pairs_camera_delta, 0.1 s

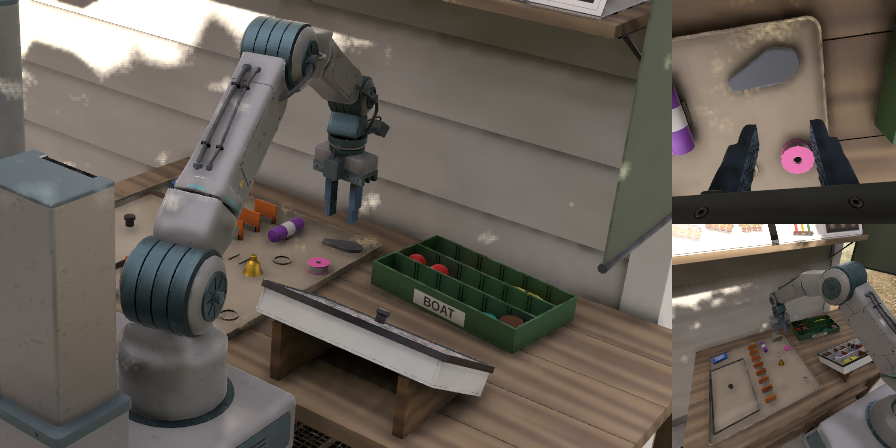R 11 -21 2006, -7 91 41, 78 30 -55, 40. Base. Camera 895, 7 -91 -41

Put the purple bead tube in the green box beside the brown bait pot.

position x=-60 y=-9 z=+30 rotation rx=+0.1 ry=-1.8 rz=-0.8 | base forward=+0 left=+0 turn_left=+0.0
